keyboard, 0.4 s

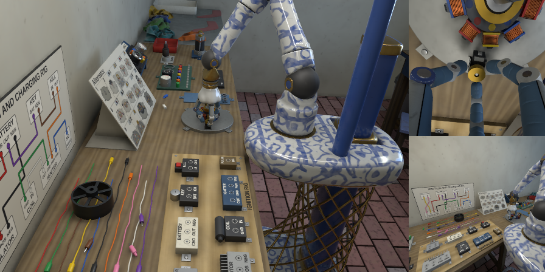R 53 694 1273, 1 100 1, 95 -1 -31, 31, tips 0 -24 147, 21 12 146, -20 11 147. Base. Camera 743, 3 52 86, 100 -5 0

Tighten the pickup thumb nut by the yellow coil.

> r1 k1 e3 j1 x24 thumb 0 8 0 index -6 -3 0 middle 7 -4 0
